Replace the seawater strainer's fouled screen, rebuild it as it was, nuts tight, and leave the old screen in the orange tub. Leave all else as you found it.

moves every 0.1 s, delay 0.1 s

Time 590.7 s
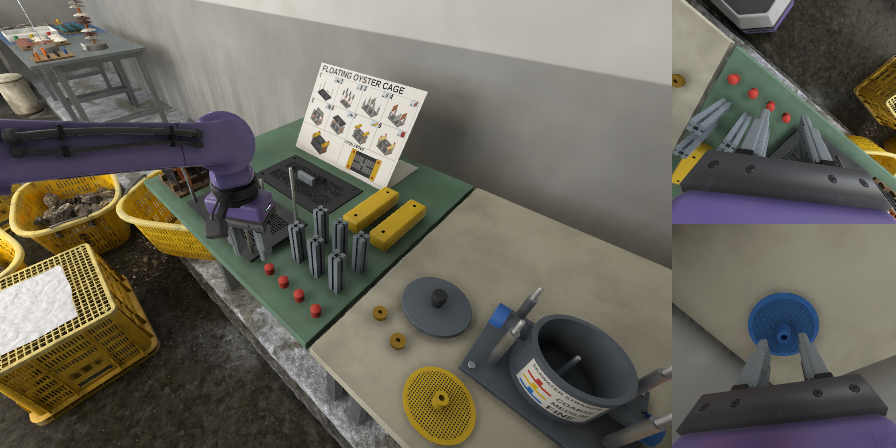C543 R700629293513599505461500592041e622550252 L458605342500600500403500525040e407528279

R500517500
R500519500
R500517500500500500500
R500512501
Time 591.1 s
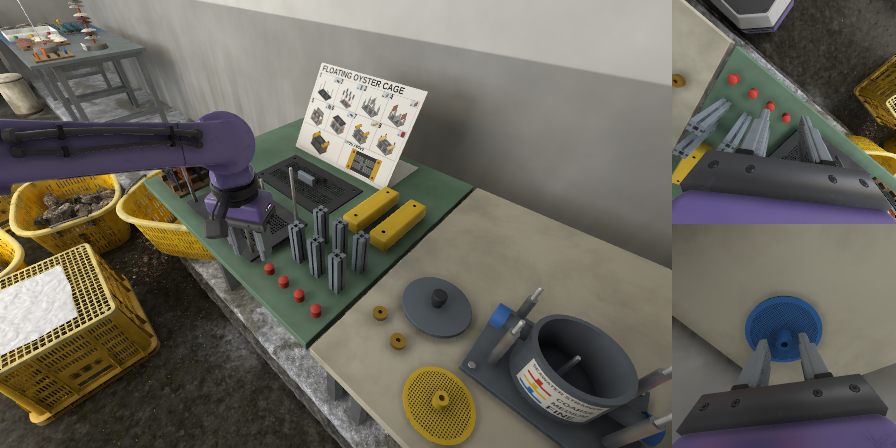C543 R700635293513599506461500592041e623552252 L458605342500600500403500525040e407528279

hold
hold
hold
hold
R500500500500500500460
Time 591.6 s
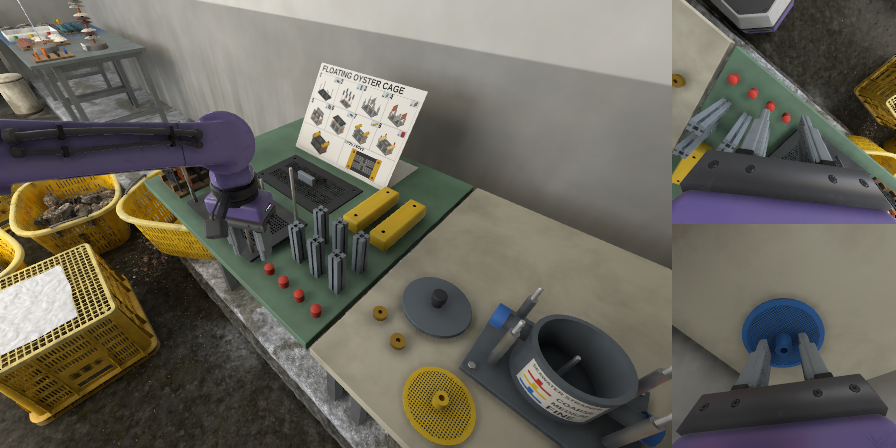C543 R700636293513599506461500592041e623553253 L458605342500600500403500525040e407528279

hold
hold
hold
R500497500
R500491499
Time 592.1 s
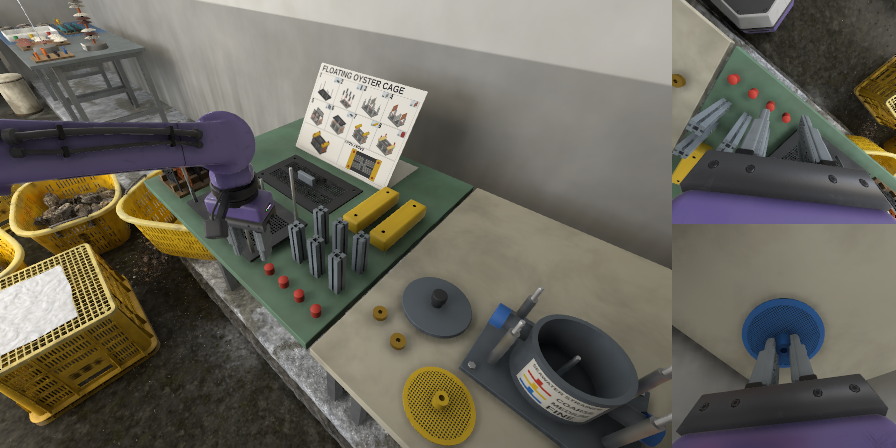C543 R700636293513599506461500592020e623553253 L458605342500600500403500525040e407528279

R494481503500499500500
R485471507500496500500
R471465515500492500500
R457463521500489500500e472453505
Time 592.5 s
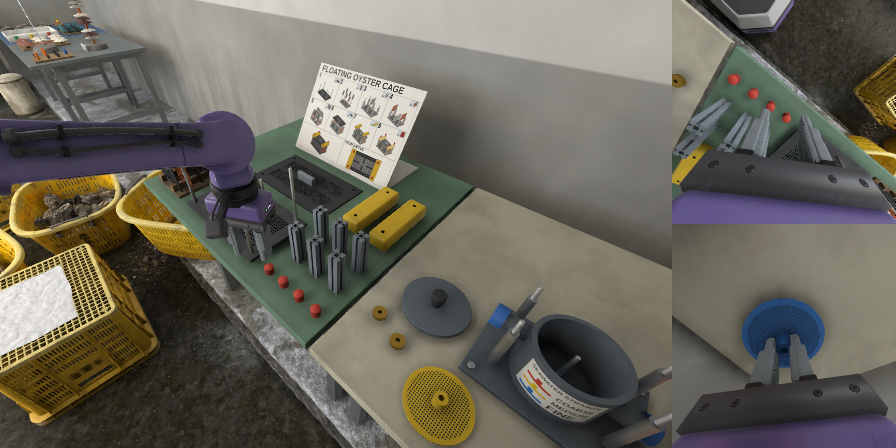C543 R696629295513599506457500590020e620547252 L458605342500600500403500525040e407528279

R446465527500486500500e464450511
R440468530500484501500e458452516
R436472532499482501500
R435475533500481501500
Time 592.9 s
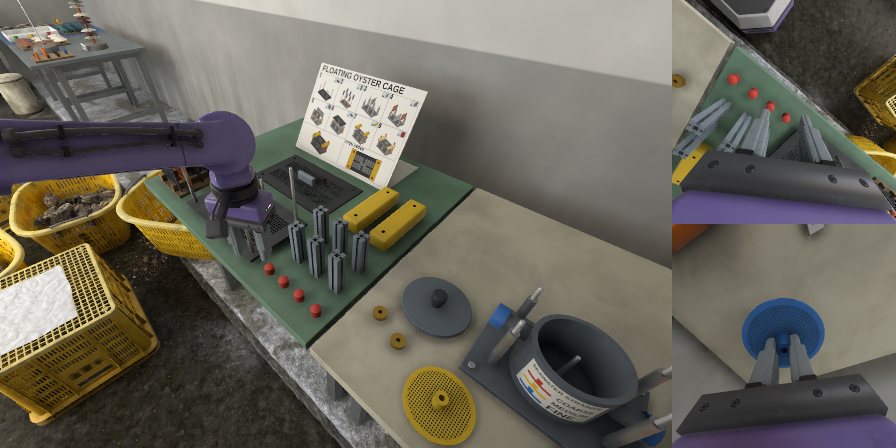C543 R679619304512599508443500582020e609531256 L458605342500600500403500525040e407528279

R434477533500480501500e459468509
R434478534500479501500
R433479534500479500500
R432480535499479500500
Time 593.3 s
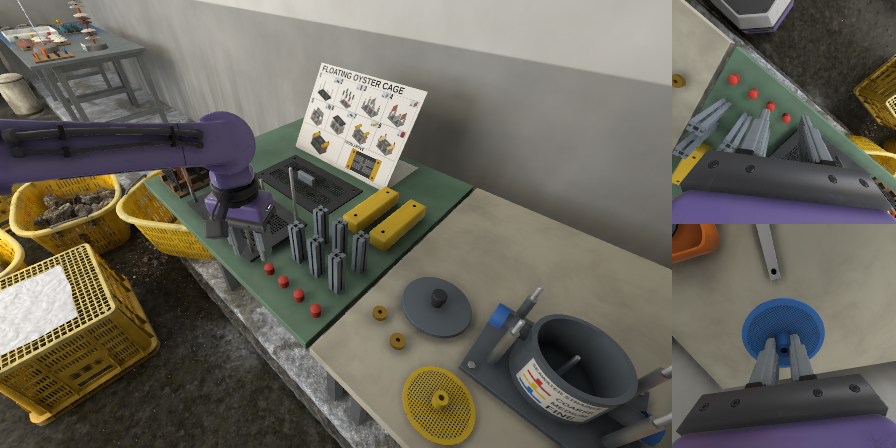C543 R658611315510599511426500568020e596521258 L458605342500600500403500525040e407528279

R432481535500479501500
R432482535500478501500
R432482535500478501500
R432482535500479501500
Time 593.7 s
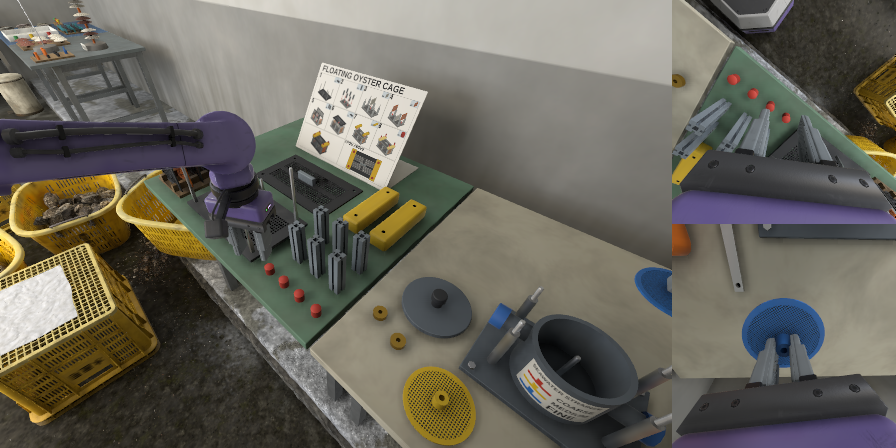C543 R637605326507599513413500549020e586516258 L458605342500600500403500525040e407528279

R432483535500480500500
R432484535500481500500
R433484534500482500500
R433485534500484501500
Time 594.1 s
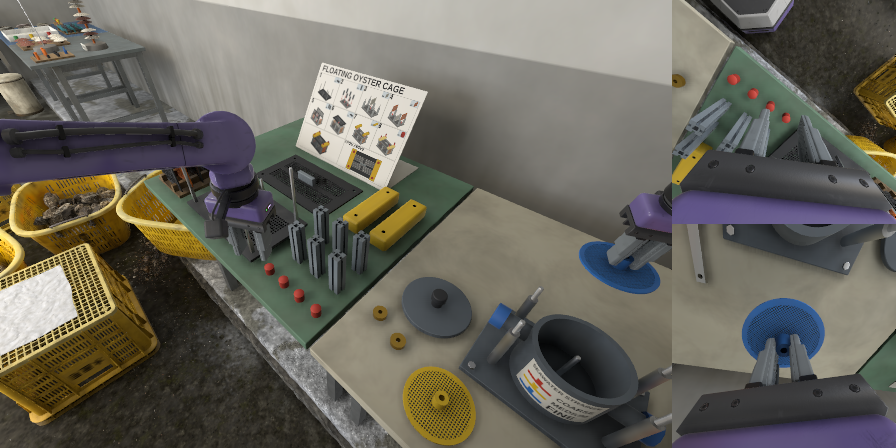C543 R615600337505599514404501529020e578513260 L458605342500600500403500525040e407528279

R441487530500487501500
R452490524500490501500
R469493516
R483496508
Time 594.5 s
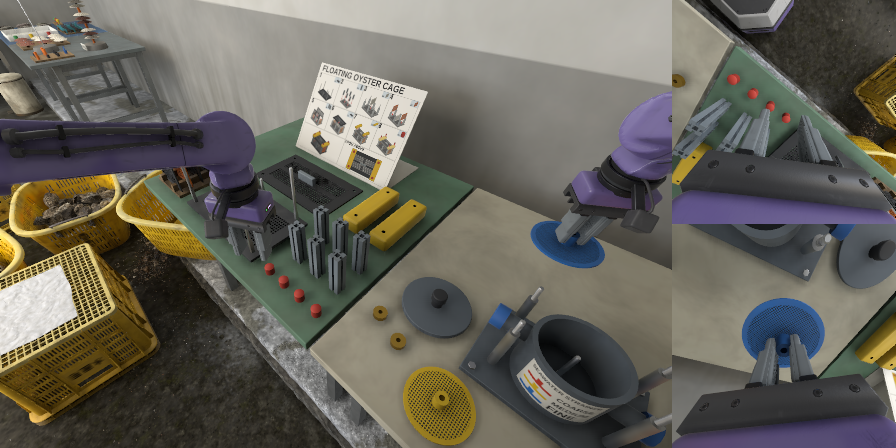C543 R599596345503599514401500517020e573513262 L458605342500600500403500525040e407528279

hold
hold
hold
B500500499
R500500500 B499500494
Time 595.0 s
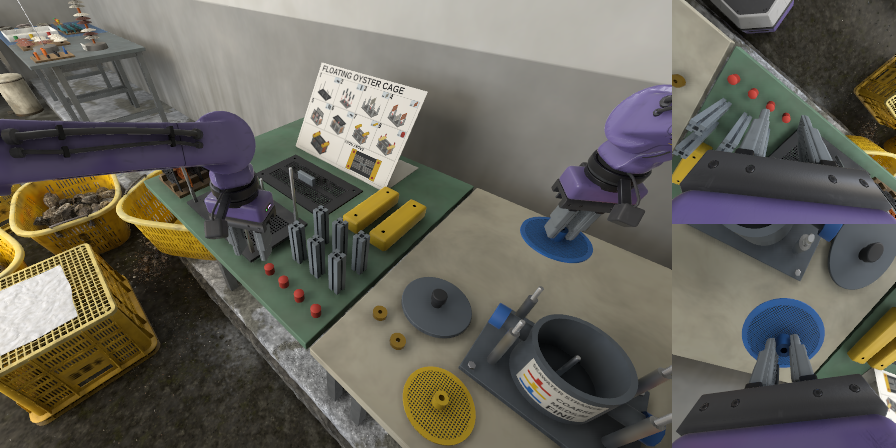C543 R597596346502599514401500516020e572513263 L458605342500600500403500525040e407528279

B496500483
B492500469
R503500498 L502499499 B488500457
B486501449
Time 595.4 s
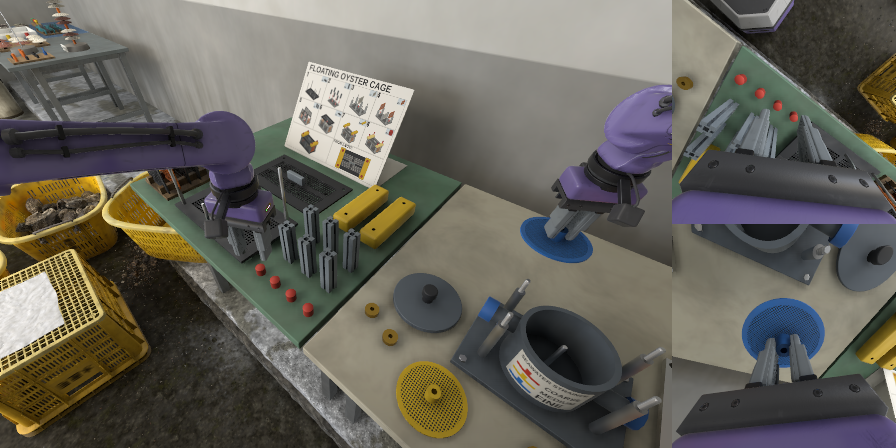C543 R597596346502599514401500516020e573513260 L458605342500600500403500525040e409528279

L502499499 B484501441
B482501435
R500499499 B481501429
B481501426
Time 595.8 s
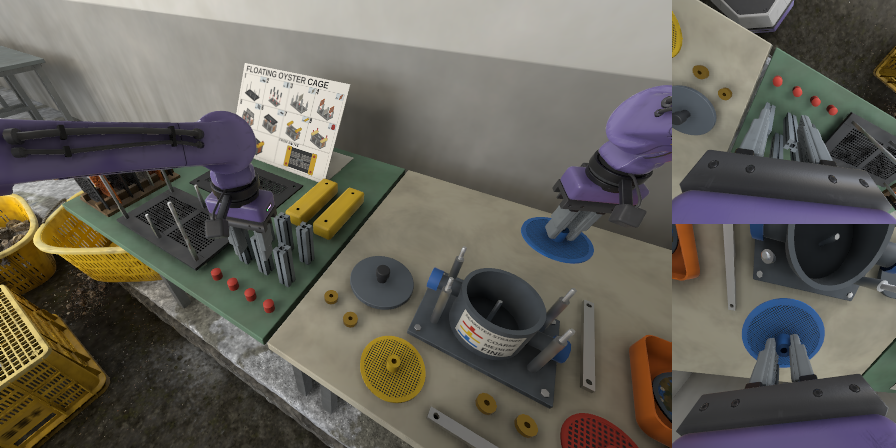C543 R597596346502599514401500516020e574513259 L458605342500600500403500525040e409528280

B481501424
L500500500 B481501426
R500500500 B482501430
B483501436
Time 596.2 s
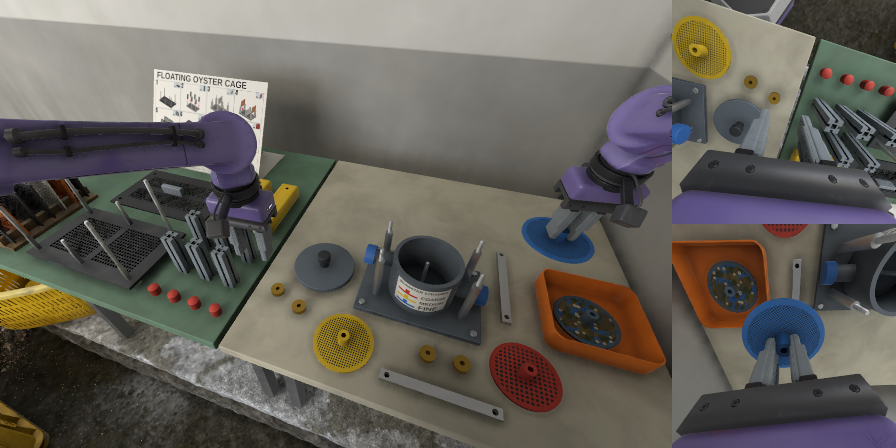C543 R597596346502599514401500516020e573513259 L458605342500600500403500525040e409528280

B486501444
R499500500 L499500500 B489501454
R498500501 B492500465
B494500475
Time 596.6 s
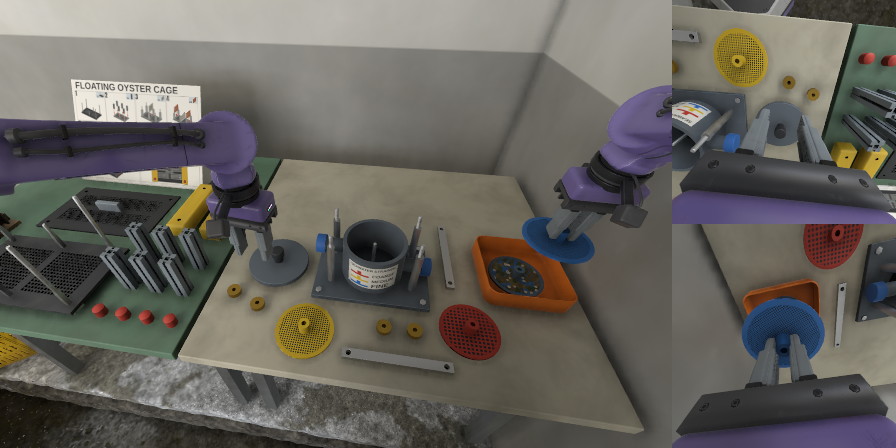C543 R597596346502599514401500516020e572513262 L458605342500600500403500525040e408528280

L498500500
R498499501 L498500500
hold
hold
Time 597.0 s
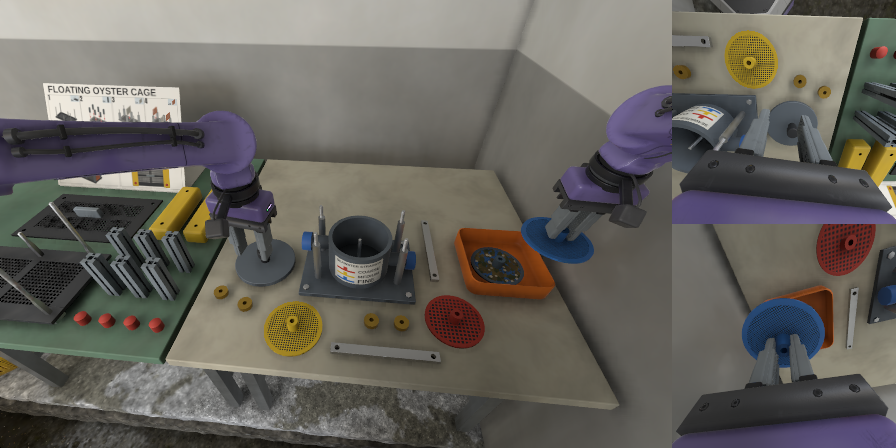C543 R597596346502599514401500516020e572513263 L458605342500600500403500525040e407528279

hold
hold
R500500500
hold
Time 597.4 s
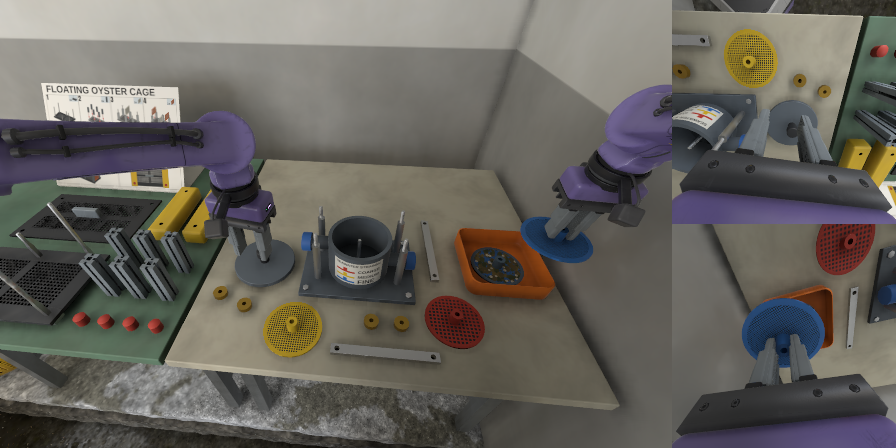C543 R597596346502599514401500516020e572513263 L458605342500600500403500525040e407528279

hold
R491498501 L503505496
R479497503 L507511491
R460495507 L514521483
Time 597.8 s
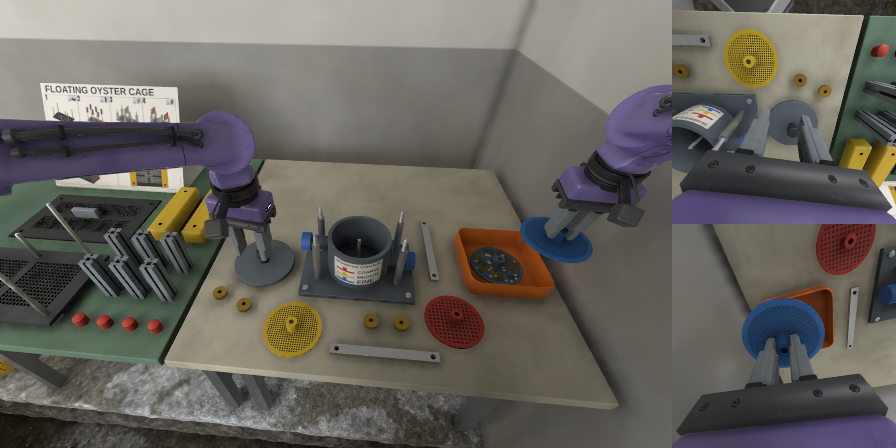C543 R596596346502599514401500516020e571513263 L458606342500600500403500525040e407528279

R445494510 L520531476
R434494512 L525538471
R429495512 L528542468500501500500e512502508
R428495512 L528542467e514503510
